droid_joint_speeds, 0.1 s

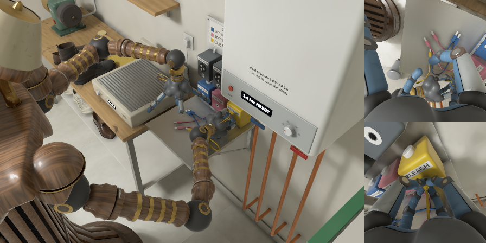R joints 27 58 -92 90 -2 -44 -119, 890 85 914, 85 38 -36, -28 -26 -93, 8, tips 0 -11 176, 14 3 178, 1 16 179, -13 1 177. L joints 45 85 -85 106 -93 96 134, 662 187 1011, 0 -1 -100, 29 96 -1, 29, tips 0 24 163, 146 0 157, 0 -24 163, -146 0 158. Torso joints 308. Base. Camera 145 -917 2115, 31 64 -70, 88 -47 -4

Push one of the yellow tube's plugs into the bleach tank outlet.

[0.00, 0.00, 0.00, 0.00, 0.00, 0.00, 0.00, 1.00, 0.000, 0.000, 0.000, 0.000, 0.000, 0.000, 0.000, 0.000, 0.000, 0.000, 0.000, 0.000, 0.00, 0.00, 0.00, 0.00, 0.00, 0.00, 0.00, 0.86, 0.000, 0.000, 0.000, 0.000, 0.000, 0.000, 0.000, 0.000, 0.000, 0.000, 0.000, 0.000, 0.000, 0.000, 0.000, 0.00]
